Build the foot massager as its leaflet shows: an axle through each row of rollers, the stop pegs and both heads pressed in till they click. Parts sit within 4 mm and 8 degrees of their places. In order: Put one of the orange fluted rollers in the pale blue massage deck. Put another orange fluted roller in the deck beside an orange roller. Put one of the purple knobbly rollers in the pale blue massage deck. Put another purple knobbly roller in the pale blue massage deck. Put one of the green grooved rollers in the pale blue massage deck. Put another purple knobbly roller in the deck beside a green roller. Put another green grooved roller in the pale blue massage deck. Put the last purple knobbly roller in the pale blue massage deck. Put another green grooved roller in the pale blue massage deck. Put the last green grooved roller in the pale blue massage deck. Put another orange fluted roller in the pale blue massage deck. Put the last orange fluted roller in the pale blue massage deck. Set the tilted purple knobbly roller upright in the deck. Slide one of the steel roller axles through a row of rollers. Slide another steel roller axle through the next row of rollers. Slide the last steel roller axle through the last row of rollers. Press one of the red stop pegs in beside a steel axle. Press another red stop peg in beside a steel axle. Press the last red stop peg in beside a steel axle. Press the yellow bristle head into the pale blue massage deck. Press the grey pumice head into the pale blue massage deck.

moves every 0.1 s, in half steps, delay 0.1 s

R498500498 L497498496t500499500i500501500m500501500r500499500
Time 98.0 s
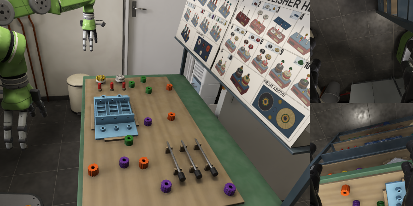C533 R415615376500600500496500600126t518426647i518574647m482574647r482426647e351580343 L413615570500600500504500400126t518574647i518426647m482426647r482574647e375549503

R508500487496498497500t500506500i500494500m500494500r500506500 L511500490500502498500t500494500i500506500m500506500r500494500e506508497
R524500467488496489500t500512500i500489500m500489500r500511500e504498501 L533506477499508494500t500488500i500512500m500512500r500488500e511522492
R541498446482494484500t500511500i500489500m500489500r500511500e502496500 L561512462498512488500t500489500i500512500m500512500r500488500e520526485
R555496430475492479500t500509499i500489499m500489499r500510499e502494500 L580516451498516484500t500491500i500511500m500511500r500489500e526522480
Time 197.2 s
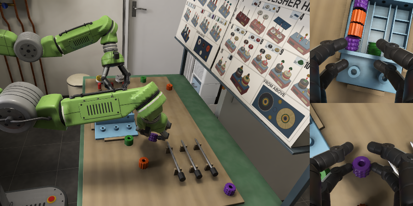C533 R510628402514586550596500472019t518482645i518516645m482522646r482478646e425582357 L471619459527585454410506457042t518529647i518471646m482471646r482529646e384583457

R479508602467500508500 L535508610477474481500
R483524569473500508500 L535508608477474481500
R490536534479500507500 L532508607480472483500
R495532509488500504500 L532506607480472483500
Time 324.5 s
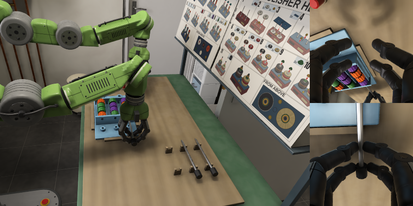C533 R492634397500600500597500524003t518490646i518509646m482515646r482484646e422585367 L489619478496597475599500484028t518522647i518478646m482478647r482522646e419571468

R489498536e502500518
R487498542e503500520
R486498544e503498522
R486496546t500509496m500486494e503492524
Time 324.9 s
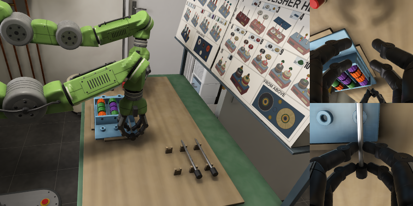C533 R490634404500600500597500524003t518490646i518509646m482515646r482484646e422585370 L489619478496597475599500484028t518522647i518478646m482478647r482522646e419571468

R486498544e503492522
R487498540502500500500e503492522
R489498536e503494520
R490498528e506498515 Le504496501
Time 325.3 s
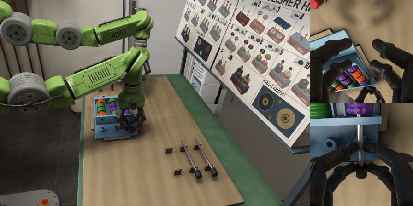C533 R488634413500600500597500524003t518490646i518509646m482515645r482484646e422584374 L489619479496597475599500484028t518522647i518478646m482478647r482522646e419571468

R492498517
R495496509
hold
hold
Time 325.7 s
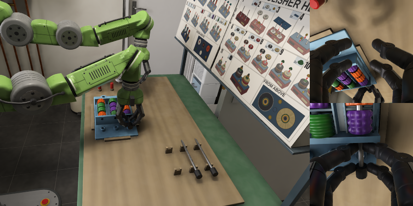C533 R487634418500600500597500524003t518490646i518509646m482515645r482484646e422584377 L489619479496597475599500484028t518522647i518478646m482478647r482522646e419571468

hold
hold
hold
R499500496
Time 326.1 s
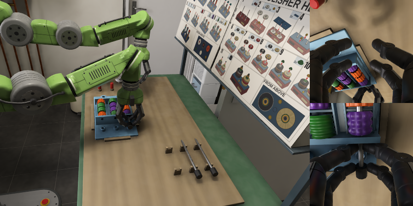C533 R486634418500600500597500524003t518490646i518509646m482515645r482484646e422584377 L489619479496597475599500484028t518522647i518478646m482478647r482522646e419571468

hold
hold
hold
hold
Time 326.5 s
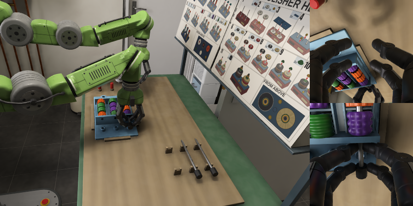C533 R487634418500600500597500524003t518490646i518509646m482515645r482484646e422584376 L489619479496597474599500484028t518522647i518478646m482478647r482522646e419571468

hold
Rt500507497i500489495m500490496r500510496
Rt500502499i500496498m500496499r500503499
Rt500499500i500501500m500501500r500499500
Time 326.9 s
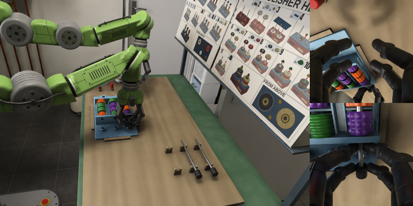C533 R487634418500600500597500524003t518490646i518509646m482515646r482484646e422584376 L489619479496597474599500484028t518522647i518478646m482478647r482522646e419571468

Rt500499500i500501500m500501500r500499500
Rt500498500i500502500m500502500r500498500
Rt500498500i500502500m500502500r500498500
Rt500493500i500507500m500506500r500495500
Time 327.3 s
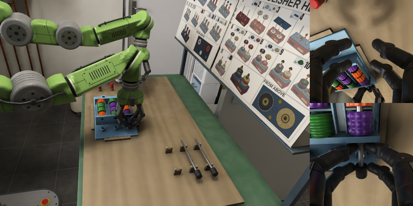C533 R487634418500600500597500524007t518488647i518511646m482517646r482482647e422584376 L489619478496597474599500484028t518522647i518478646m482478647r482522646e419571468

Rt500491500i500510500m500507500r500494500
Ri500509500r500496500
Rm500502501r500499500
R497498496m500499501r500501500
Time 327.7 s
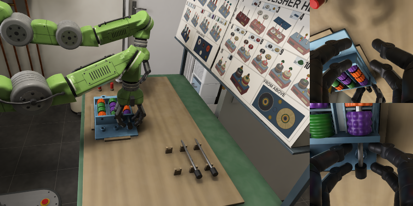C533 R487634418500600500597500524024t518479647i518519646m482523646r482477647e422584376 L489619479496597474599500484028t518522647i518478646m482478647r482522646e419571468

R500498486
R503496473r500501500
R507496459500498500500
R511496450
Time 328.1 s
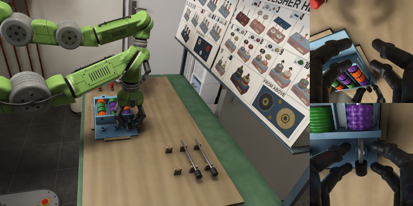C533 R487633415500600501597500524027t518478646i518522646m482522647r482477646e421584374 L489619479496597474599500484028t518522647i518478646m482478647r482522646e419571468

R510500452
R507498465
R502498482
R499498492
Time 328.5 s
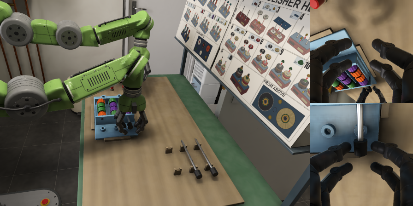C533 R489633406500600501597500525027t518478646i518522646m482522647r482478646e422585371 L489619478496597475599500484028t518522647i518478646m482478647r482522646e419571468

hold
Rt500503500i500498500m500497500r500503500
Rt500505500i500495500m500495500r500508500
Rm500494500r500505500
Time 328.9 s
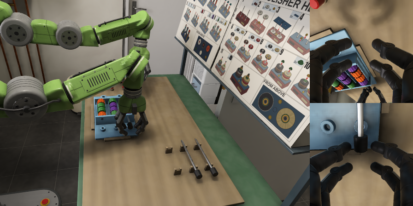C533 R489633406500600500597500525025t518480646i518521646m482521647r482479647e421585371 L489619479496597474599500484028t518522647i518478646m482478647r482522646e419571468

Rt500505500i500495500m500494500r500505500
Rt500505500i500495500m500494500r500505500
Rt500501500i500499500m500499500r500502500
Rt500504498i500492497m500494497r500506497
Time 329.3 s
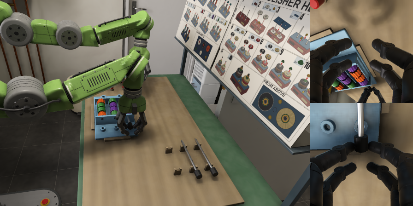C533 R489633406500600500597500525017t518484647i518517647m482515647r482485647e421585371 L489619478496597475599500484028t518522647i518478646m482478647r482522646e419571468

Rt500509496i500485494m500488494r500511495
Rt500512495i500481492m500484493r500515493
Rt500512495i500483493
R498498500t500513495i500482493m500491496r500510496
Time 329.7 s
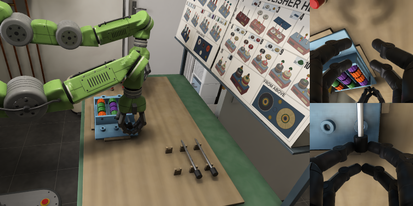C533 R489633406500600500597500525015t518485646i518515646m482506643r482493643e421585371 L489619478496597475599500484028t518522647i518478646m482478647r482522646e419571468

R497500504m500491496r500509496
R495500511
R492500519
R491498523
